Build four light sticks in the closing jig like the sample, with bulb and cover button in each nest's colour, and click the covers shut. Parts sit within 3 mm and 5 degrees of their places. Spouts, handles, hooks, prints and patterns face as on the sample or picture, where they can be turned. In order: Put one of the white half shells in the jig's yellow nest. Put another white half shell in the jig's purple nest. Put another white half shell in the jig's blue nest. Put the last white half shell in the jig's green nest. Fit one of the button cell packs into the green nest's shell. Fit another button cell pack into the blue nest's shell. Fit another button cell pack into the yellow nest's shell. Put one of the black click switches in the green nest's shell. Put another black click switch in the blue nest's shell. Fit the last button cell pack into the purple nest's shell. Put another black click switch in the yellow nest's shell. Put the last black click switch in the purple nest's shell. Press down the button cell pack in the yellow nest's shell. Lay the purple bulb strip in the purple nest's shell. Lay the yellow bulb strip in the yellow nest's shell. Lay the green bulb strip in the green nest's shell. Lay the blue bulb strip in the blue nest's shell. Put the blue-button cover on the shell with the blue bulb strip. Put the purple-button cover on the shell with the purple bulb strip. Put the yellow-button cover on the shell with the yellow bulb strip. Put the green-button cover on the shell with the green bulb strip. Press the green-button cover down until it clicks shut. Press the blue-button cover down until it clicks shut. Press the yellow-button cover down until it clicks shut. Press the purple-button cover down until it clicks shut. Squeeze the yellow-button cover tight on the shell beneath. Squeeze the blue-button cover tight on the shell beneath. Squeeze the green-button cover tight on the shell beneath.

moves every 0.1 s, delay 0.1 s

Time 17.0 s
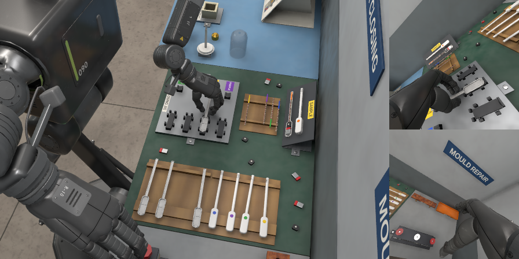C553 R469653320500600500593500464096t515488623i521606624m504606625r487607622l472604602e372627318 L512771474505600498401505514014t514468625i524438626m506439625r490458562l479461555e508682541

L501495500r499500502
L501488498l501500502e502494501
L500483493m500499500r500500502e504495498
L499482480e510502488
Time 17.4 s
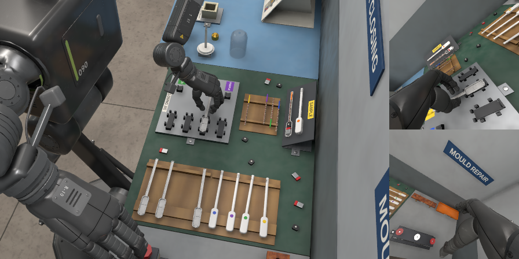C553 R469653320500600500593500464096t515488623i521606624m504606625r487607622l472604602e372627318 L512767473505600498401505514014t515468625i524439626m506439625r490458564l479461559e509681542

L498485467r500501501e516512475
L498489454r500501501e521521459
L497494445e522527448
L497497441r500501501e519527442
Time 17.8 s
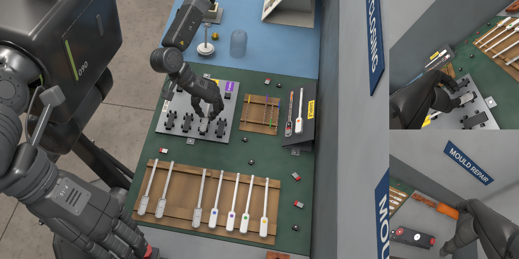C553 R469653320500600500593500464096t515488623i521606624m504606625r487607622l472604602e372627318 L511762459505600498401505515015t515468625i524439626m506438626r490459565l479461559e514684533

L496499441e514525440
L496499443e509522442
L496500442500501500500e505520442
L496500442e502517443
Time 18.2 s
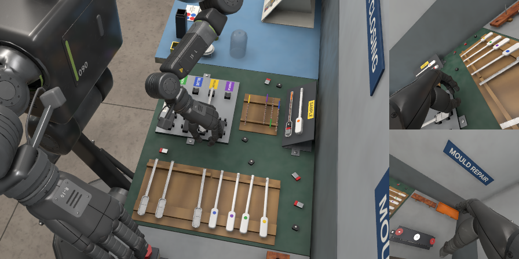C553 R469654320500600500593500464096t515488623i521606624m504606625r487607622l472604602e372627318 L509762436504600498401505514015t515468625i524439626m506438626r490460566l479461559e520694509

L496501443e498514444
L496503446500500500500e494512447
L497506450e491509452
L497507456e490508459
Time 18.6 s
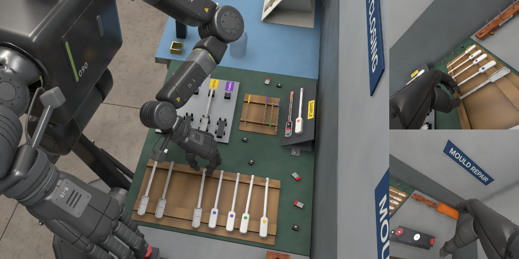C553 R469653320500600500593500464096t515488623i521606624m504606625r487607622l472604602e372627318 L507763413505600499401505515015t515468625i524439626m506438626r490460566l479461559e520701487

L498508464e490506466
L498508474
L499506483500500500500
L500504491
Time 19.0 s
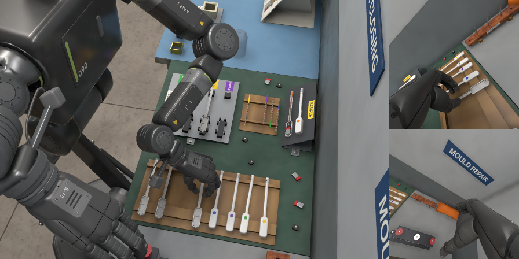C553 R469653319500600500593500464096t515488623i521606624m504606625r487607622l472604602e372627318 L506766400505600499401505515015t515468625i524439626m506438626r490460566l479461559e516703473

L500502496
hold
hold
hold
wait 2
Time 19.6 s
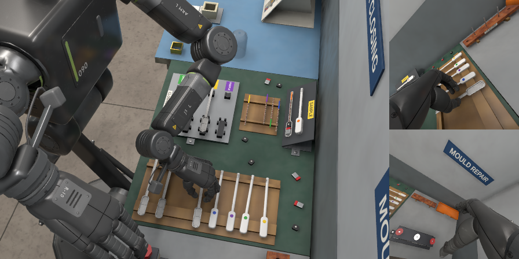C553 R469653320500600500593500464096t515488623i521606624m504606625r487607622l472604602e372627318 L506767397505600499401505515015t515468625i524439626m506438626r490460566l479461559e515704471

L501499501
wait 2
L500502502
L500506502
L499509502
L500510501
